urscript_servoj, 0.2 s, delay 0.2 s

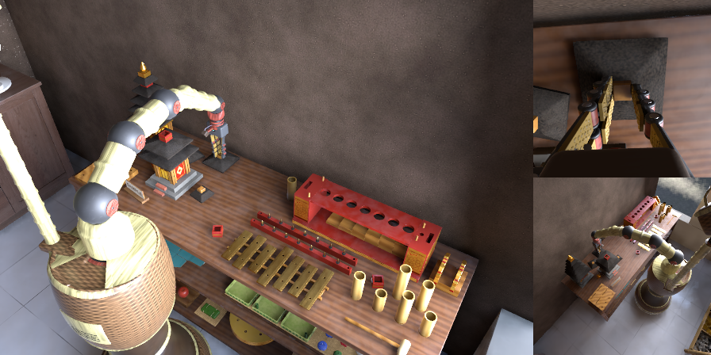R joints 0 62 19 45 0 53 14, 821 5 57, 0 0 -100, -24 -97 0, 25. Torso joints 244. Base. Camera -657 -854 1422, 68 29 -67, 37 -93 -2
servoj([-0.0032, 1.0860, 0.3318, 0.7881, 0.0058, 0.9257, 0.2417])
rq_move(206)
set_torso([0.244])
set_base([0.000, 0.000, 0.0000])

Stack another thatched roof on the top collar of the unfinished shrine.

servoj([-0.0037, 0.9622, 0.3163, 0.8476, 0.0058, 1.0058, 0.2427])
rq_move(222)
set_base([0.000, 0.000, -0.0001])
